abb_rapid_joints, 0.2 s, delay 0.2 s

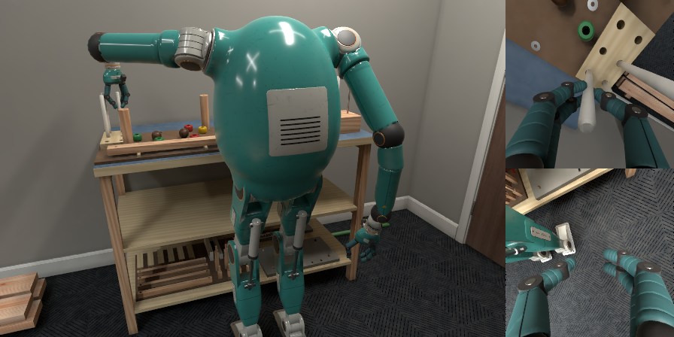R joints -33 17 -15 52 136 -15 -15, -99 -324 413, 30 13 -94, -24 -95 -21, 39, tips 0 -29 145, 12 28 147, -12 28 147. L joints 72 75 -61 64 92 -89 -55, 516 500 956, 0 0 -100, -49 87 0, 6, tips 0 13 146, 12 -12 147, -12 -8 147. Torso joints 484. Base. Camera -1058 403 1237, 89 -28 -37, -31 -95 -1
T_ROB_R: MoveAbsJ [-32.9,17.3,-14.5,51.5,136.2,-14.9,-14.6], vmax, fine, tool0;
T_ROB_R: g_MoveTo 39.5;
T_ROB_R: Set_thumb [0.0,-28.8,145.5];
T_ROB_R: Set_index [11.5,27.7,146.7];
T_ROB_R: Set_middle [-11.5,27.7,146.7];
T_ROB_L: MoveAbsJ [71.9,74.6,-61.2,64.4,91.7,-88.9,-54.8], vmax, fine, tool0;
T_ROB_L: g_MoveTo 6.1;
T_ROB_L: Set_thumb [0.0,12.9,145.5];
T_ROB_L: Set_index [11.5,-12.1,146.9];
T_ROB_L: Set_middle [-11.5,-8.4,146.9];
Set_torso [484.5];
Set_base [0.0,0.0,0.0];

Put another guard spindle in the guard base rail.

T_ROB_R: g_MoveTo 39.7;
T_ROB_R: Set_thumb [0.0,-28.5,145.2];
T_ROB_R: Set_index [11.5,28.0,146.2];
T_ROB_R: Set_middle [-11.5,28.0,146.2];
T_ROB_L: MoveAbsJ [72.5,74.8,-61.0,64.4,91.7,-89.6,-54.8], vmax, fine, tool0;
T_ROB_L: g_MoveTo 0.0;
T_ROB_L: Set_thumb [0.0,4.9,142.5];
T_ROB_L: Set_index [11.5,-6.1,144.9];
T_ROB_L: Set_middle [-11.5,-4.1,144.2];
